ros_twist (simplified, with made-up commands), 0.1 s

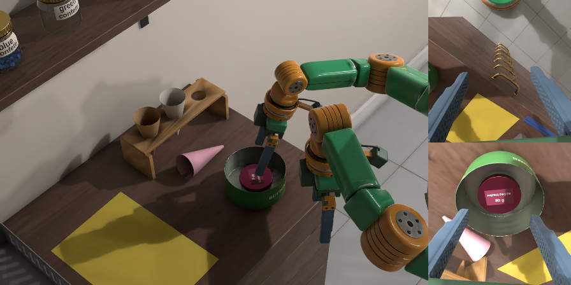R 408 -339 104, 27 0 -96, 8 100 2, 80. L 327 -44 265, 0 0 -100, 0 100 0, 80. Camera 493 702 1256, 1 -69 -73, -100 4 -5

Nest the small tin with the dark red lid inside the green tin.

right_twist: {linear: {x: -0.024, y: 0.008, z: 0.068}, angular: {x: 0.00, y: 0.00, z: 0.00}}
right_gripper: {position: 0.080}
left_twist: {linear: {x: 0.000, y: 0.000, z: 0.000}, angular: {x: 0.00, y: 0.00, z: 0.00}}
left_gripper: {position: 0.080}
